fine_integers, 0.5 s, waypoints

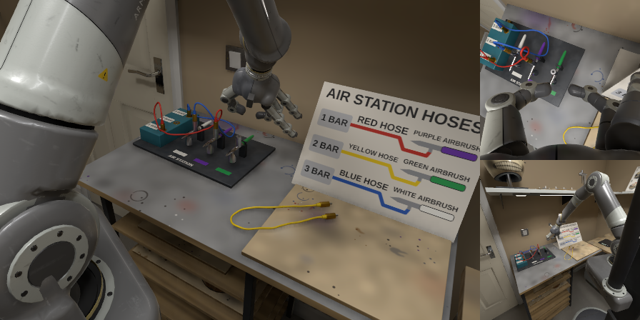R 632 346 1092, 27 44 -86, 65 -74 -17, 28, tips 0 -27 158, 30 124 157, 0 24 160, -30 123 158. Camera 82 -305 1498, 52 65 -55, 79 -61 3
63213,34576,109222,-25881,-9134,-5909,2793,0,-2674,15800,3034,12445,15710,0,2449,16042,-3034,12326,15832

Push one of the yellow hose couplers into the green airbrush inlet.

65714,28873,109024,-30250,-2761,-5708,2822,0,-2672,15780,3034,12431,15723,0,2490,15977,-3034,12560,15581
